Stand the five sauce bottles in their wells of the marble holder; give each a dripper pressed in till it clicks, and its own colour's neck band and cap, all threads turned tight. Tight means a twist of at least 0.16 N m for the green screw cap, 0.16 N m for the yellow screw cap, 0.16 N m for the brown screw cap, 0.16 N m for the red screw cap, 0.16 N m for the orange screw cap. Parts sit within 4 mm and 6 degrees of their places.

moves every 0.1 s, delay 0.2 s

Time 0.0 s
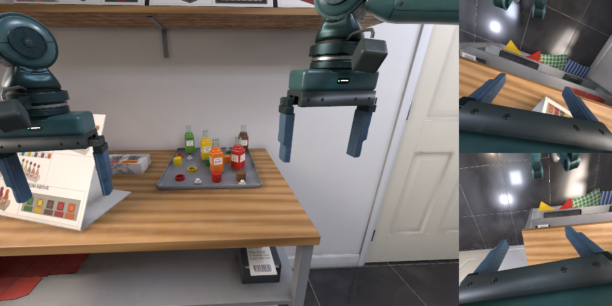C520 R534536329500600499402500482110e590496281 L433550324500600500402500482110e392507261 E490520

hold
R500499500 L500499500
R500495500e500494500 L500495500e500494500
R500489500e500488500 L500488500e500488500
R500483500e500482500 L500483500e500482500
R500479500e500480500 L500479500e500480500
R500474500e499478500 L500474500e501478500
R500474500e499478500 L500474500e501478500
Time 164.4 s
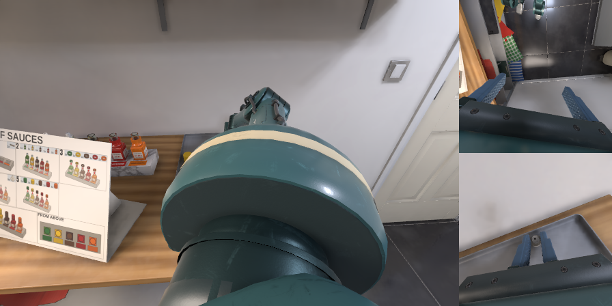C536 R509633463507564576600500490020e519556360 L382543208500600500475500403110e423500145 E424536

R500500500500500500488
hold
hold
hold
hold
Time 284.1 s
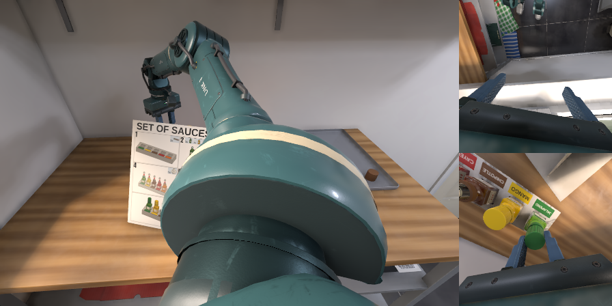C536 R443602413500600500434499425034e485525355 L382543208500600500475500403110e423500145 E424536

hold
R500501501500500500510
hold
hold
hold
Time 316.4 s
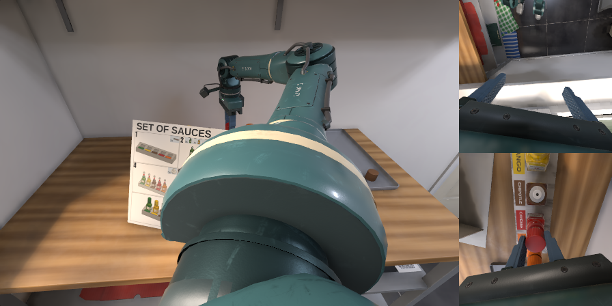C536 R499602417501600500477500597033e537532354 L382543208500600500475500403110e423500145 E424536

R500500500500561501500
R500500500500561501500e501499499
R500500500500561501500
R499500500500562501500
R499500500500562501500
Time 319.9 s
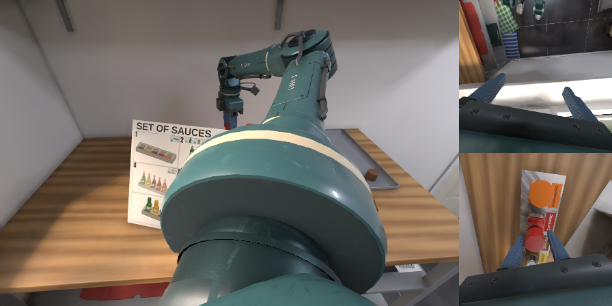C536 R499602416500600500551500414044e535527354 L382543208500600500475500403110e423500145 E424536

R500500500500439499500
R500500500501439499500e504506500
R500500500501439499500
R500500500500439500500
R500501500500438499500
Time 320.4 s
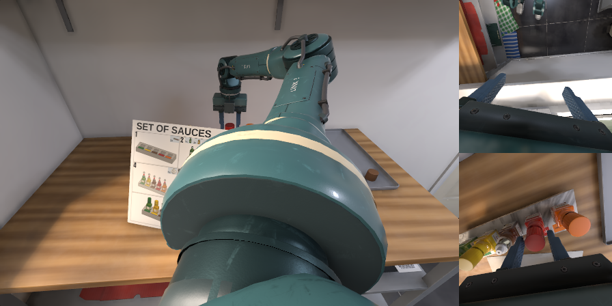C536 R499602417500600500600500505044e536529354 L382543208500600500475500403110e423500145 E424536

R499500500500438499500
R500500500501440499500
R500500500501440500500
R500500500500439500500e502505500
R500500500500439499500
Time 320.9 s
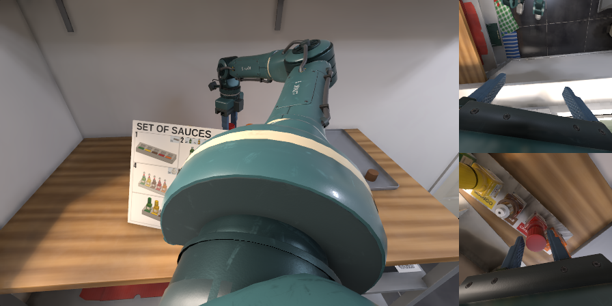C536 R499602416500600500542500591044e537531354 L382543208500600500475500403110e423500145 E424536

R500500500500439499500
R501500500501439499500
R500500500500439500500
R500500500500439500500
R500500500500439499500e501504500
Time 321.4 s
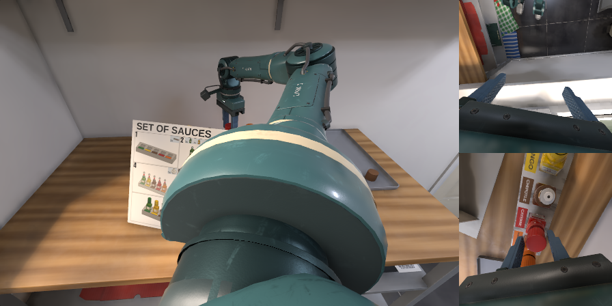C536 R499602417500600500439500579044e538532354 L382543208500600500475500403110e423500145 E424536

R500500500501439499500
R500500500501445499500
R500500500500454500483
R500500500500470500500
R500500500500486500500
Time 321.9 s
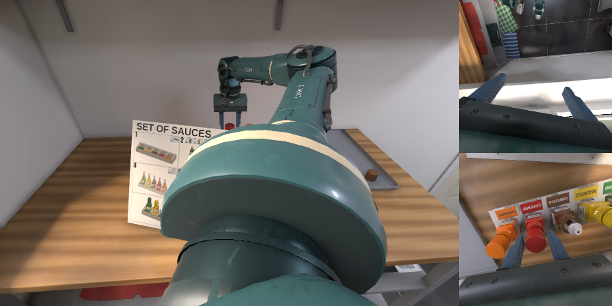C536 R499602417500600500401500485044e538534354 L382543208500600500475500403110e423500145 E424536

hold
hold
R500500500500516500500
R500500500500539500490e501502500
R500501500500555500500
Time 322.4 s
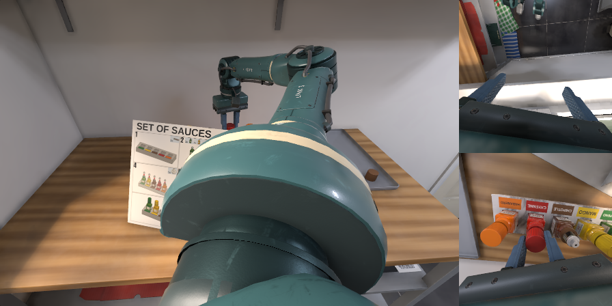C536 R499602416500600500409500459034e538534354 L382543208500600500475500403110e423500145 E424536

R500501500499560501500
R500501500499561501500
R500501500499562501500
R500501500499562501500
R500501500499561501500
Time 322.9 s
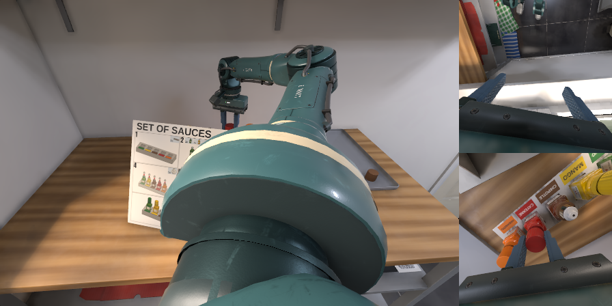C536 R499602417500600500411500545034e538533354 L382543208500600500475500403110e423500145 E424536

R500501500499561501500e500501500
R500501500500561501500
R500501500500561501500
R500501500500561501500
R499501500500562501500
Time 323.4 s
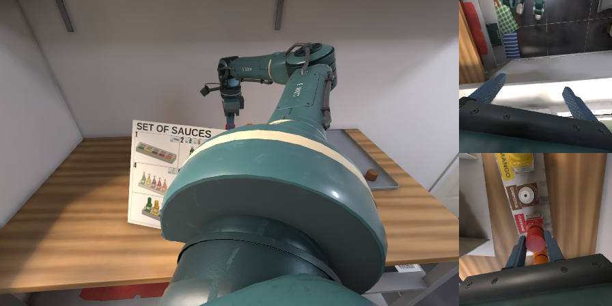C536 R499602417500600500499500600034e537532354 L382543208500600500475500403110e423500145 E424536

R499501500500562501500
R499501500500562501500
R499501500500561502500
R500501500500561502500e500498500
R499501500500561502500
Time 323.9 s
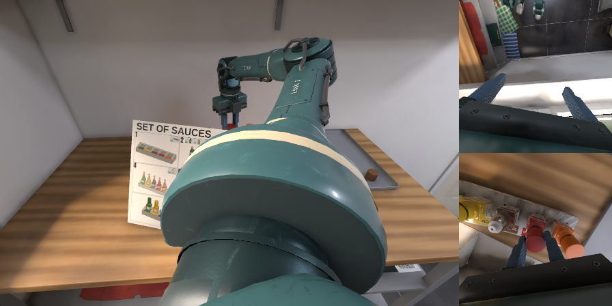C536 R499602417501600500588499547034e536530354 L382543208500600500475500403110e423500145 E424536

R499501501500561501500
R499501501500561501500
R499501501500561501500e499498500
R499501501500561501500
R499501501500561501500
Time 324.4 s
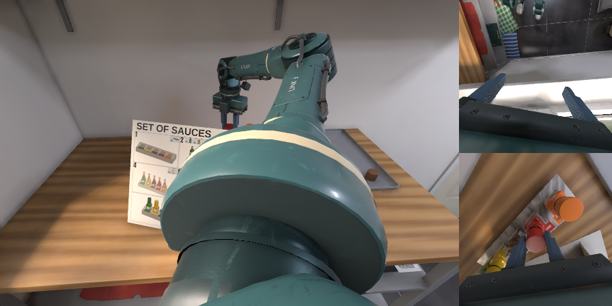C536 R499602417501600500583499444034e535528354 L382543208500600500475500403110e423500145 E424536

R500501500500561501500
R500501500500561501500
R500501500500561501500
R499501501500555500500e498497499
R499501501500546500500
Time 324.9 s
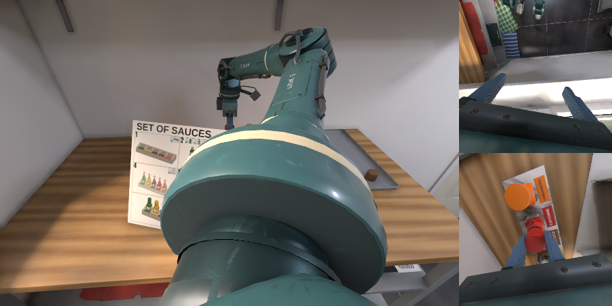C536 R499603417500600500488500401034e534526354 L382543208500600500475500403110e423500145 E424536

R500500501500530500500
R500500500500514501500
hold
hold
R500500501501500500510
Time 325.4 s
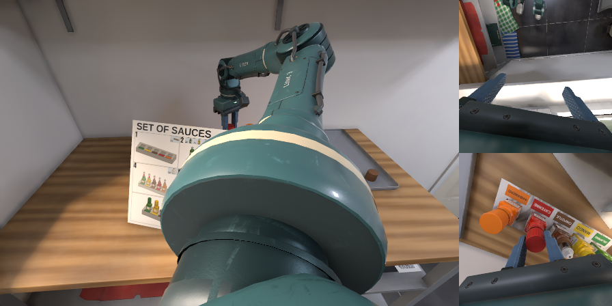C536 R499603416500600500428500430034e533525354 L382543208500600500475500403110e423500145 E424536

hold
hold
R500500500
hold
R500500500500486500500
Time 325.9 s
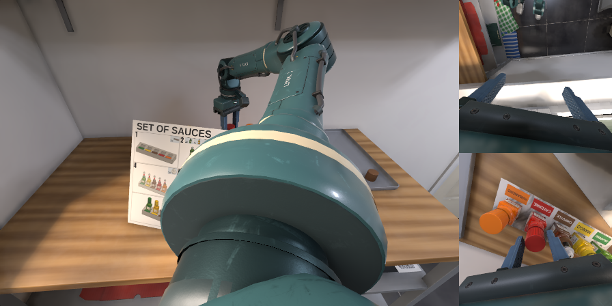C536 R499603417500600501428500431044e533525354 L382543208500600500475500403110e423500145 E424536

R500500500500463500500
R500501500500448499500
R500500500500443499500
R500500500501442499500
R500500500501443500500e505506500
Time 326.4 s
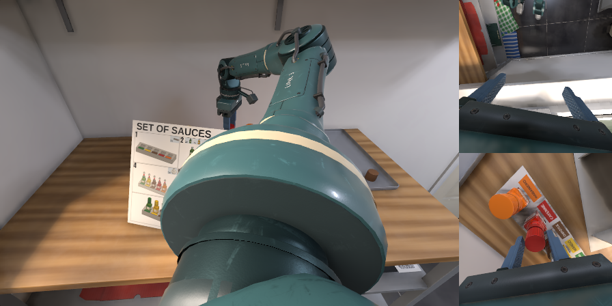C536 R499603417500600500474500404044e534526354 L382543208500600500475500403110e423500145 E424536

R500500500501442499500
R500500500500443499500
R500500500500442499500
R500500500501442499500
R500500500501442499500
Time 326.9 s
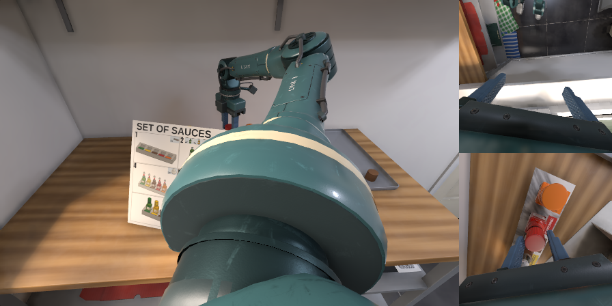C536 R499603417500600500569500427044e535528354 L382543208500600500475500403110e423500145 E424536

R500500500500443500500e503507500
R500501500500443500500
R500501500501442500500
R501500500501442499500
R500499500501442499500
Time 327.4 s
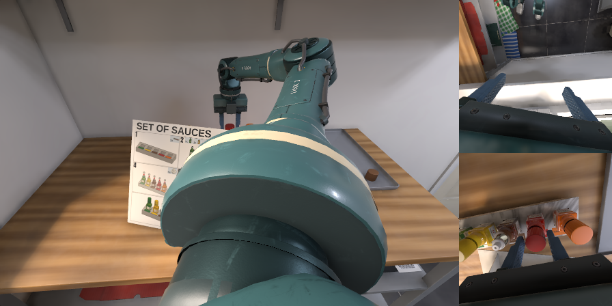C536 R499603417500600500598500522044e536530354 L382543208500600500475500403110e423500145 E424536

R500500500500442499500
R500500500500443499500
R500500500500443499500
R500500500501442500500e503505500
R500500500501442500500
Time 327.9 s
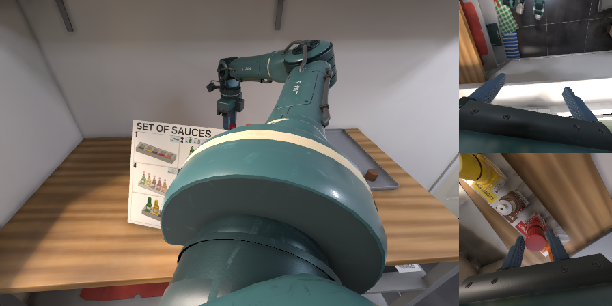C536 R499603417500600500532500595044e537531354 L382543208500600500475500403110e423500145 E424536

R500500500500442500500
R501500500500442499500
R500500500500443499500
R500500500501442499500
R500500500501443500500
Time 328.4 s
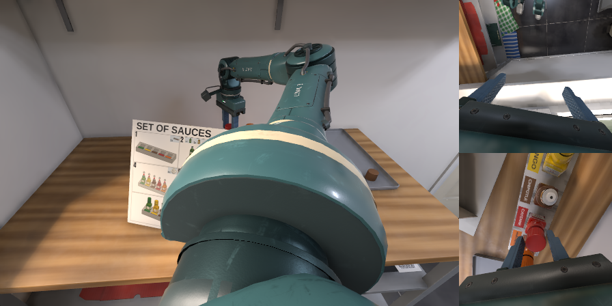C536 R499603417500600500434500575044e538533354 L382543208500600500475500403110e423500145 E424536

R500500500500449499500
R500500500500458499484
R499500500500472500500
R500500500500487500500
hold
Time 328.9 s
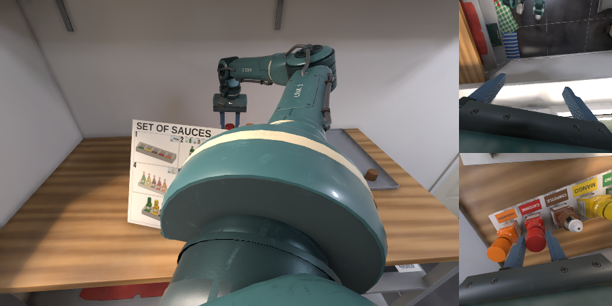C536 R499603417500600500400500497035e538533354 L382543208500600500475500403110e423500145 E424536

hold
R500500500500515500500e501502500
R500500500500537501490
R500500500500553501500
R500500500500557501500
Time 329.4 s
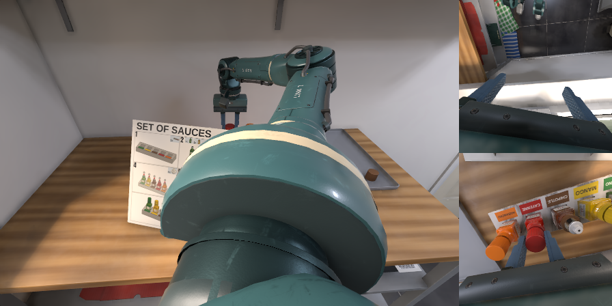C536 R499603417500600500400500505034e538534354 L382543208500600500475500403110e423500145 E424536

R500500500500558501500
R500500500499558501500e500500500
R500500500499558501500
R499500500500558501500
R499500499500558501500
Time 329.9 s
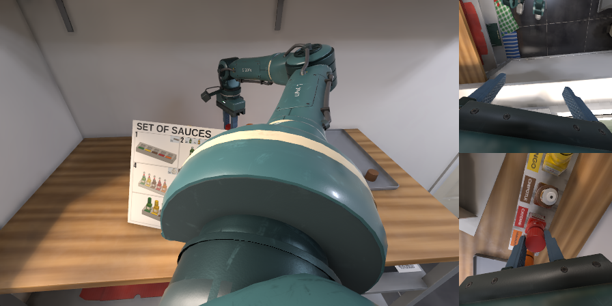C536 R499603417500600500452500588033e537533354 L382543208500600500475500403110e423500145 E424536

R499500500500558501500
R500500500500558501500
R500500500500558501500e500500500
R500500500500559502500
R499500500500559501500
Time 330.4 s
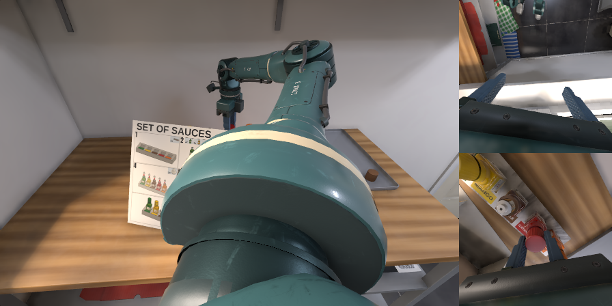C536 R499603417501600500551500586033e537531354 L382543208500600500475500403110e423500145 E424536

R499500500500558501500
R499500500500558501500
R500500500500559502500
R500500500500558501500
R499500500500557501500e500499500
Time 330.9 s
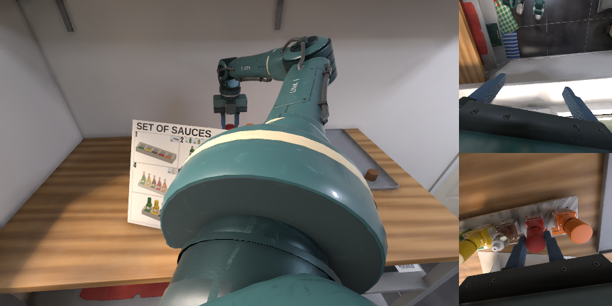C536 R499603416501600500600499498033e536530354 L382543208500600500475500403110e423500145 E424536

R499500501500558501500
R499500501500559501500
R500500501500559501500
R500500500500552501500
R500500500500541501500
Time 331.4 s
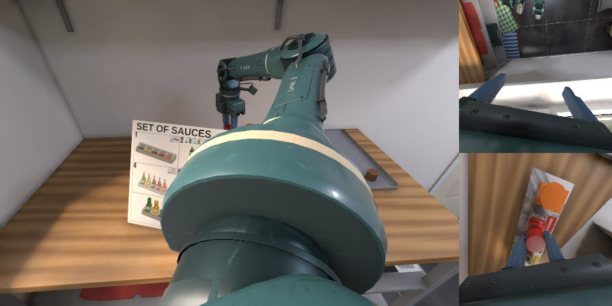C536 R499603417501600500550499413033e535529354 L382543208500600500475500403110e423500145 E424536

R499500500500534501500
R499500500500532501500
R499500500500532500500e499499500
R499500500500533500500
R500500500500525501500
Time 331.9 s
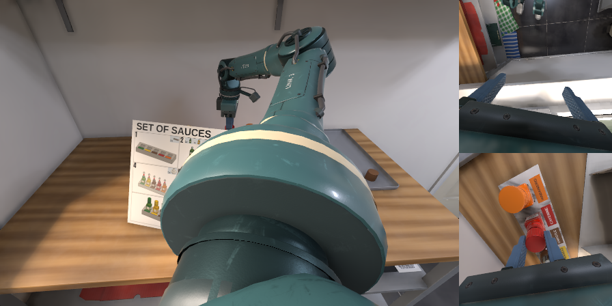C536 R499604416500600500483500401033e534526354 L382543208500600500475500403110e423500145 E424536

R501500500501513500500
hold
R501500499500502500500
hold
hold
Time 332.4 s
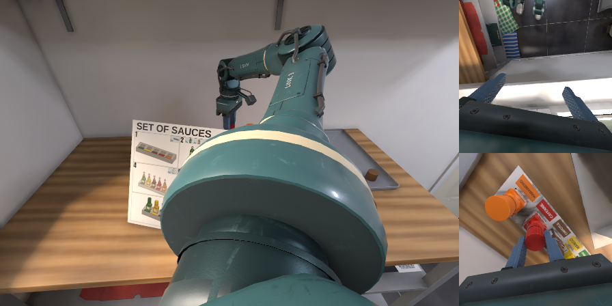C536 R498603417500600500457500409034e534526354 L382543208500600500475500403110e423500145 E424536

R501500499500501499513
hold
hold
hold
hold
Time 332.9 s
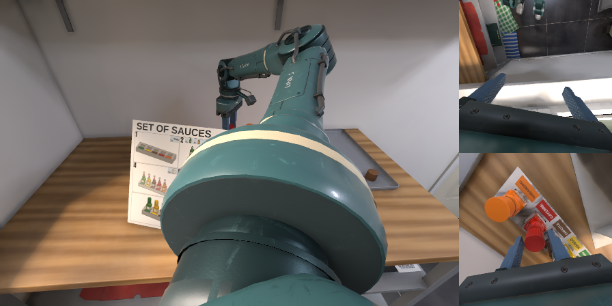C536 R499603417500600501456501410046e534526354 L382543208500600500475500403110e423500145 E424536

R500493500
R501482500
R505474499500499499500
R512472497499497498500
R525479494499495496500e512487490
R540488491500493495500e518485486
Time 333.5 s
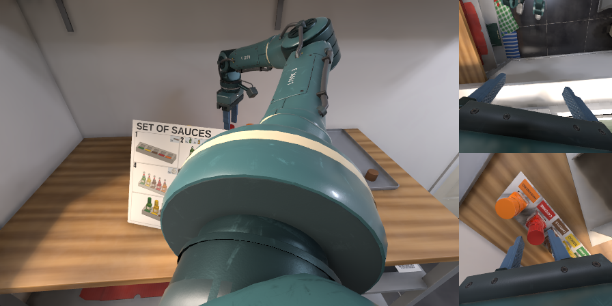C536 R500596416501600501457501410046e534523353 L382543208500600500475500403110e423500145 E424536

R551500489500492494500e520485484
R556507488499492493500e519488484
R556512488499491493500
R557514488499491493500
R558514488499492493500
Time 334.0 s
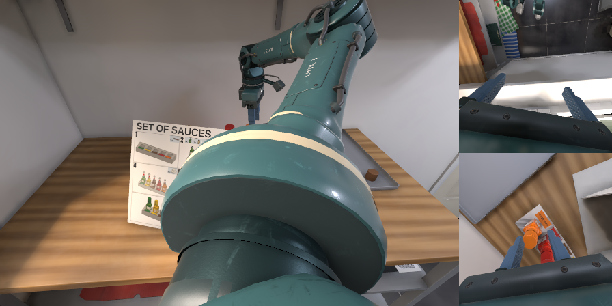C536 R523593411511599500469503405046e543516346 L382543208500600500475500403110e423500145 E424536

R557514488499492493500
R557514487499492493500e516499487
R557514487500492493500e516500488
R557514488500492493500e515501488
R556513488499491492500e513503490
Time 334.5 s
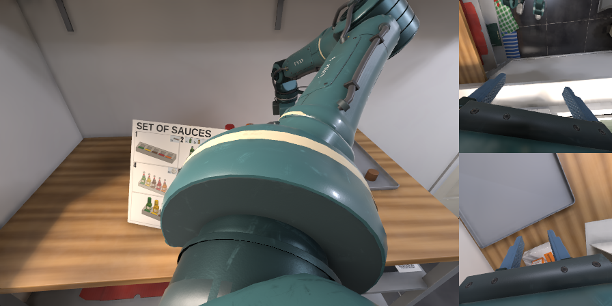C536 R553601405522598501485504401046e551513339 L382543208500600500475500403110e423500145 E424536

R556514488499491492500
R557513488499492493500
R558513488500492493500
R557513488500492493500
R557514488500492493500e515514492
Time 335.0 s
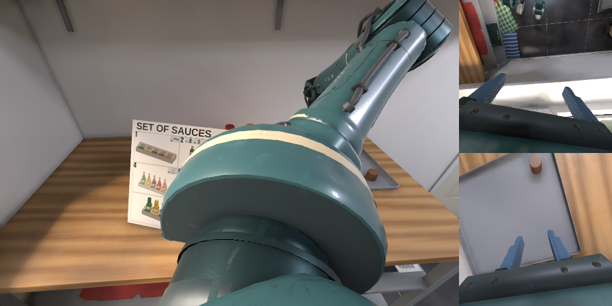C536 R582608398533594504500504400046e558515334 L382543208500600500475500403110e423500145 E424536

R557514489499492493500e516518491
R557516488499491492500e516521492
R555518489499491493500
R546521490500493493500
R536524493500494494500
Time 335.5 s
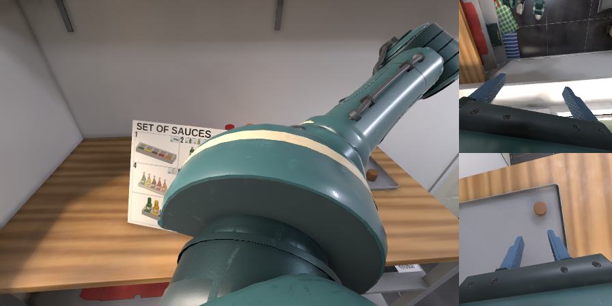C536 R611617392543590509516502401046e566523329 L382543208500600500475500403110e423500145 E424536

R520519497500495496500
R508510499
R501502500
hold
hold
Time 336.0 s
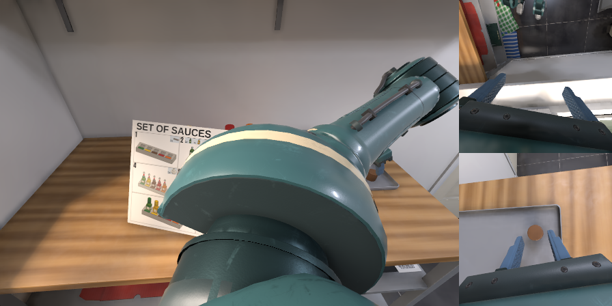C536 R624625389548587512525500403046e570534328 L382543208500600500475500403110e423500145 E424536

R503501501
R508504502
R510508503
R508511503
R504512502
R501513501e501514499
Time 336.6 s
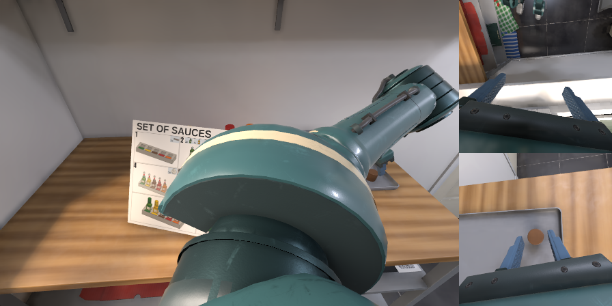C536 R627627390548587513525500403046e570538328 L382543208500600500475500403110e423500145 E424536

R500510500e502511497
R501505499e502506497
Re502503497
hold
hold
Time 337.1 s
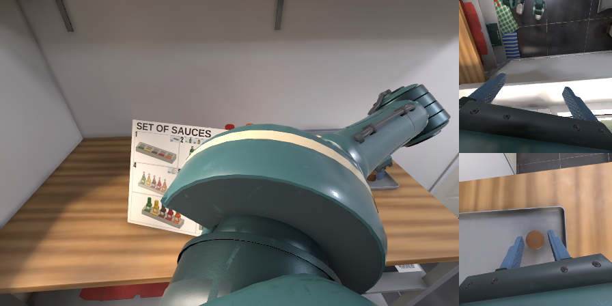C536 R628632391548587513525500403046e571544328 L382543208500600500475500403110e423500145 E424536

R500500500500500500481
hold
hold
hold
hold
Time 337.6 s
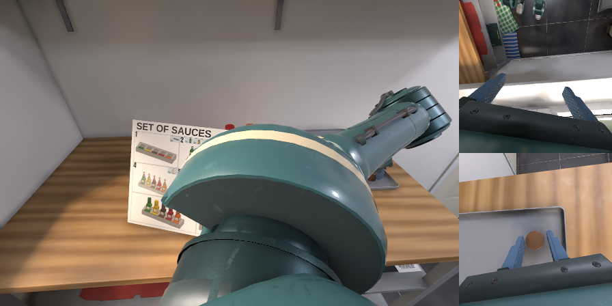C536 R628632391548587513525500403038e571544328 L382543208500600500475500403110e423500145 E424536

hold
R499489500
R497478501499498500490
R488472503497493502500
R476474507495487504500
R463475512493481505500
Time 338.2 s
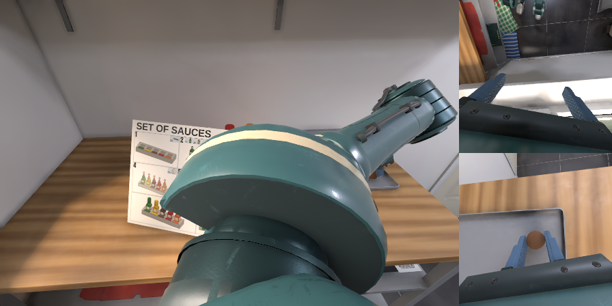C536 R627627391548587513526500403034e571540327 L382543208500600500475500403110e423500145 E424536

R454476514493478506500
R447476516493476506500
R446478516494475506500e499484495
R446479517494475506500e499490496
R446479517495475506500
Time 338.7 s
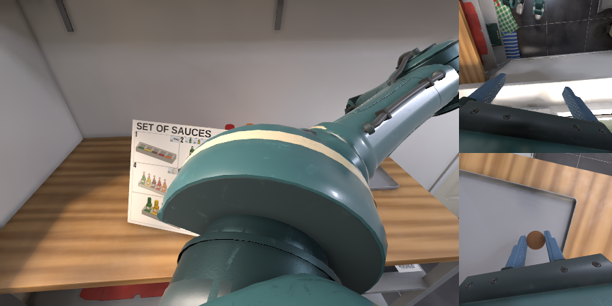C536 R608614397536592517556493417034e570526325 L382543208500600500475500403110e423500145 E424536

R446479517496475506500
R447479516497475505500
R445479515498474505500
R445480514499475505500e498499503
R444481512500475505500e499502503
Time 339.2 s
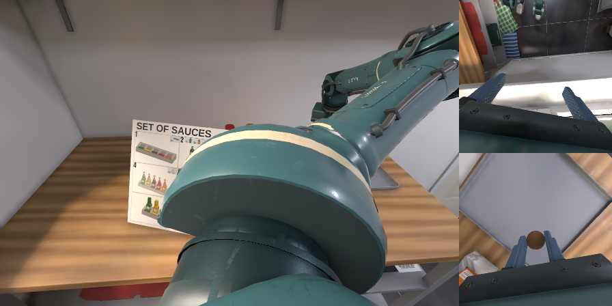C536 R580603405518596521587494451034e569521324 L382543208500600500475500403110e423500145 E424536

R443483511501475505500
R442485508501474504500
R442486506502474504500
R442487504503475504500
R441488502504475504500e498507506
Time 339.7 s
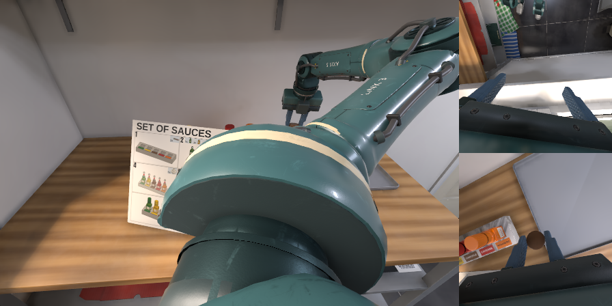C536 R551594411499597525600502495034e567521327 L382543208500600500475500403110e423500145 E424536

R440489500505475504500e497508508
R440490500506475504500e496510510
R440490500507475504500
R440490500508476504500
R440492499508476503500
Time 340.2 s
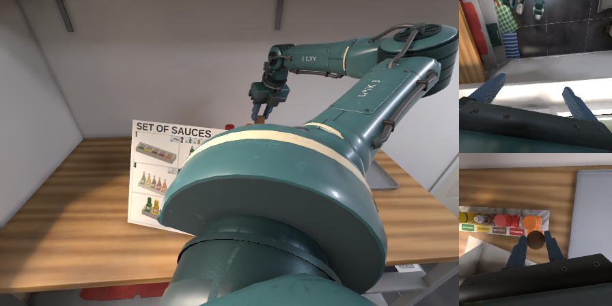C536 R520588412481594527592507540034e565524331 L382543208500600500475500403110e423500145 E424536

R441496499509476503500
R449504500509479503500
R461512500508483502500e492515512
R478517499505489501500e495512508
R492517500502495501500
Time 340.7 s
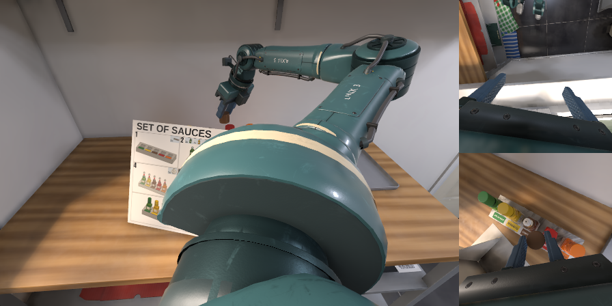C536 R491585412464588529567503574034e559528339 L382543208500600500475500403110e423500145 E424536

R499511500
hold
hold
hold
R495500504
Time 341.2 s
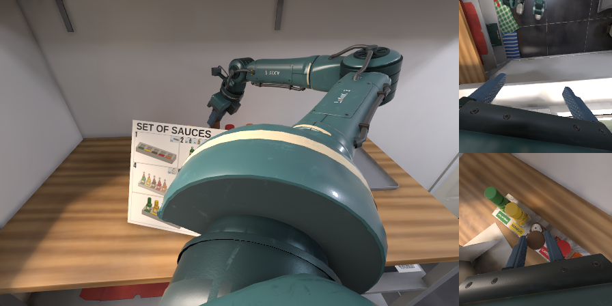C536 R484591412459587529559500581034e557532341 L382543208500600500475500403110e423500145 E424536

R489501508
R486503510
R488505510
R493507506
R497509502
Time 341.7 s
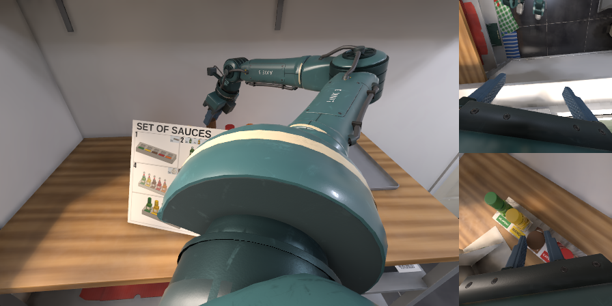C536 R480592415460587529559500581034e554533344 L382543208500600500475500403110e423500145 E424536

R499509500
R499509500
R500509500
R500509500
R500506500500500500500
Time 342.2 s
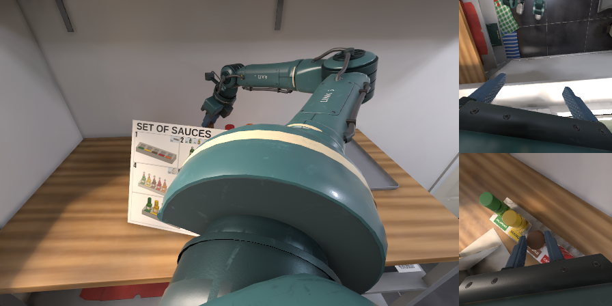C536 R479597416460587529559500581034e552534346 L382543208500600500475500403110e423500145 E424536

hold
hold
hold
R501502500500516500500
R501502501500532500500e496487500
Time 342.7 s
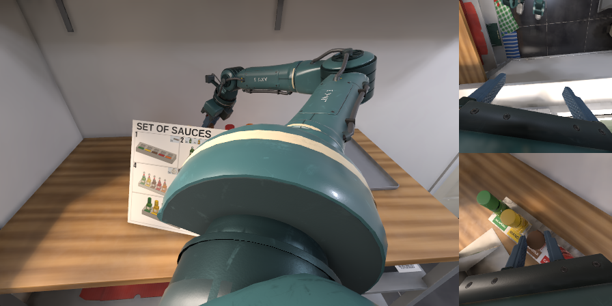C536 R479598416459586529559500581034e552534346 L382543208500600500475500403110e423500145 E424536

R501502501499539500500
R500502501499539500500
R500502500499540500500
R500502500499540501500
R501503500499541501500e480513514
